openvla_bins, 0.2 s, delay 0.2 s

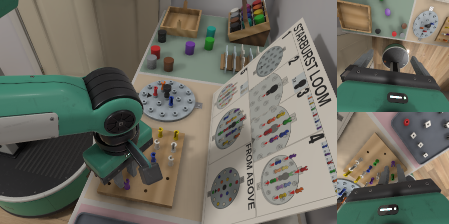R -85 126 479, -4 67 74, -66 53 -52, 22. L -53 -418 634, -4 68 73, -22 71 -67, 110. Camera 1302, 4 -68 -73

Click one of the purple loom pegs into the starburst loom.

128 135 135 128 128 128 51 128 128 128 128 128 128 255
